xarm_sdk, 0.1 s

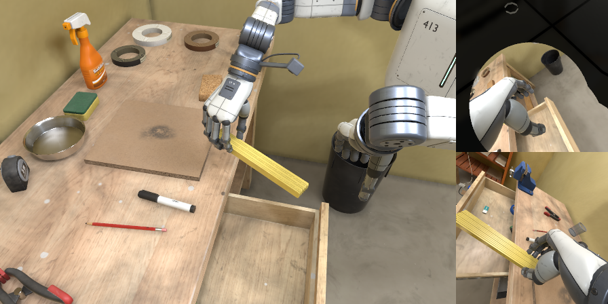R 571 -100 279, 0 4 -100, 94 35 2, 28, tips 16 19 125, 22 62 126, 4 62 125, -12 61 122, -27 57 109. L 455 142 340, -1 5 -100, 70 72 3, 74, tips 15 -2 124, 21 -91 126, 3 -92 126, -12 -92 122, -28 -91 108. Camera 857 351 779, -37 -60 -71, -85 52 0
right.set_servo_cartesian([571.4, -99.7, 278.8, 179.0, -2.2, 110.4])
right.set_gripper_position(248)
right.move_thumb(16.1, 19.1, 124.6)
right.move_index(22.0, 62.4, 126.0)
right.move_middle(4.1, 61.7, 125.5)
right.move_ring(-12.3, 60.7, 122.1)
right.move_little(-27.2, 57.1, 109.4)
left.set_servo_cartesian([454.6, 141.9, 340.1, 178.2, -2.2, 135.9])
left.set_gripper_position(657)
left.move_thumb(14.8, -2.0, 124.4)
left.move_index(21.3, -90.8, 125.5)
left.move_middle(3.5, -91.6, 125.5)
left.move_ring(-12.4, -91.6, 121.9)
left.move_little(-27.7, -91.0, 108.2)

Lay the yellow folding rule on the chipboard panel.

right.set_servo_cartesian([579.5, -147.9, 278.8, 178.7, -2.6, 101.4])
right.set_gripper_position(117)
right.move_thumb(17.2, 52.0, 114.9)
right.move_index(20.5, 44.6, 119.5)
right.move_middle(4.9, 52.4, 122.3)
right.move_ring(-11.8, 55.2, 120.3)
right.move_little(-27.1, 57.1, 109.4)
left.set_servo_cartesian([449.4, 160.2, 346.1, 178.2, -2.2, 140.9])
left.set_gripper_position(655)
left.move_thumb(14.8, -2.0, 124.5)
left.move_index(21.3, -91.0, 125.5)
left.move_middle(3.5, -91.8, 125.5)
left.move_ring(-12.4, -91.8, 121.9)
left.move_little(-27.6, -91.2, 108.1)
